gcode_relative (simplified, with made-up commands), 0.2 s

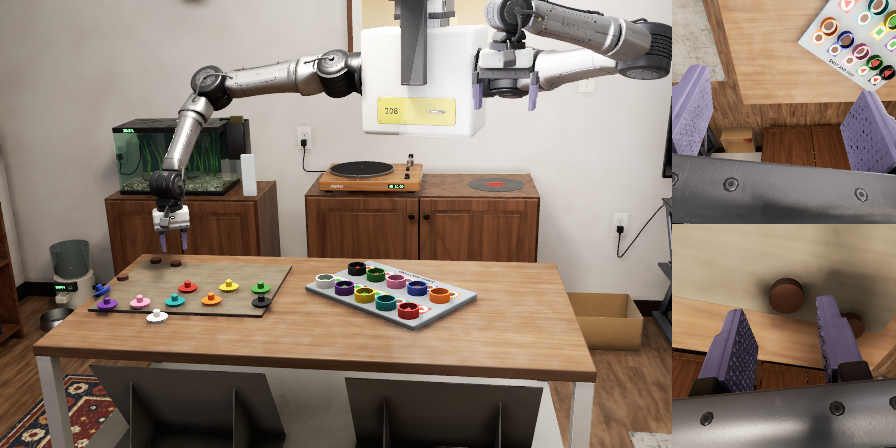R 313 -629 75, 0 0 -100, 59 -81 0, 45. L 448 280 502, 0 0 -100, 0 -100 0, 94. Base. Camera 1875 496 705, -88 -36 -30, -37 93 -3

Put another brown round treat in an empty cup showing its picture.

T1 G91 G1 X-0.1 Y-0.8 Z-1.1
